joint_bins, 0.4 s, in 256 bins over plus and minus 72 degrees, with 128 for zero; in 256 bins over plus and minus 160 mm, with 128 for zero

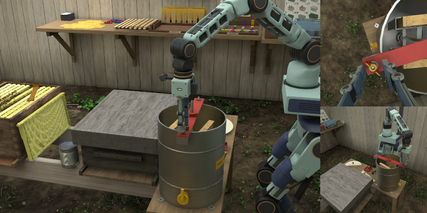R joints -33 48 19 70 -15 65 -124, 468 427 405, -1 0 -100, -6 -100 0, 40. Torso joints 373. Base. Camera 232 1605 1000, 24 -88 -40, -97 -25 -2

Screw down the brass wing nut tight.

134 129 139 129 119 129 84 2 128 128 128 128
